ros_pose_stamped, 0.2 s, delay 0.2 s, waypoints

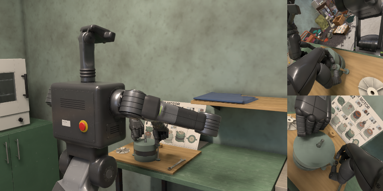R 411 -87 105, 1 0 -100, 95 31 1, 12, tips 17 28 106, 17 66 108, 7 43 74, -10 40 66, -21 39 60. L 405 69 104, 0 0 -100, 64 77 0, 12, tips 17 -28 106, 17 -66 108, 6 -43 74, -10 -40 66, -21 -40 59. Base. Camera -832 -853 595, 82 56 -15, 56 -83 -2
right_pose: {position: {x: 0.4106, y: -0.0870, z: 0.1048}, orientation: {x: 0.587, y: 0.810, z: 0.002, w: 0.003}}
right_gripper: {position: 0.0120}
right_thumb: {thumb_x: 0.0173, thumb_y: 0.0278, thumb_z: 0.1064}
right_index: {index_x: 0.0173, index_y: 0.0662, index_z: 0.1075}
right_middle: {middle_x: 0.0066, middle_y: 0.0434, middle_z: 0.0742}
right_ring: {ring_x: -0.0099, ring_y: 0.0402, ring_z: 0.0663}
right_little: {little_x: -0.0213, little_y: 0.0386, little_z: 0.0599}
left_pose: {position: {x: 0.4050, y: 0.0693, z: 0.1040}, orientation: {x: -0.338, y: -0.941, z: 0.000, w: 0.001}}
left_gripper: {position: 0.0122}
left_thumb: {thumb_x: 0.0174, thumb_y: -0.0277, thumb_z: 0.1062}
left_index: {index_x: 0.0173, index_y: -0.0664, index_z: 0.1078}
left_middle: {middle_x: 0.0063, middle_y: -0.0434, middle_z: 0.0741}
left_ring: {ring_x: -0.0098, ring_y: -0.0404, ring_z: 0.0661}
left_little: {little_x: -0.0210, little_y: -0.0395, little_z: 0.0590}
base: {forward: 0.0000, left: 0.0000, turn_left: 0.000}

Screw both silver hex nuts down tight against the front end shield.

right_pose: {position: {x: 0.4130, y: -0.0876, z: 0.1047}, orientation: {x: 0.457, y: 0.889, z: 0.002, w: 0.001}}
right_gripper: {position: 0.0127}
right_thumb: {thumb_x: 0.0173, thumb_y: 0.0277, thumb_z: 0.1064}
right_index: {index_x: 0.0170, index_y: 0.0658, index_z: 0.1081}
right_middle: {middle_x: 0.0066, middle_y: 0.0435, middle_z: 0.0743}
right_ring: {ring_x: -0.0099, ring_y: 0.0403, ring_z: 0.0663}
right_little: {little_x: -0.0211, little_y: 0.0386, little_z: 0.0599}
left_pose: {position: {x: 0.4047, y: 0.0691, z: 0.1040}, orientation: {x: -0.195, y: -0.981, z: 0.001, w: 0.001}}
left_gripper: {position: 0.0133}
left_thumb: {thumb_x: 0.0166, thumb_y: -0.0279, thumb_z: 0.1062}
left_index: {index_x: 0.0173, index_y: -0.0656, index_z: 0.1078}
left_middle: {middle_x: 0.0063, middle_y: -0.0435, middle_z: 0.0743}
left_little: {little_x: -0.0215, little_y: -0.0395, little_z: 0.0584}
base: {forward: 0.0000, left: 0.0001, turn_left: 0.000}
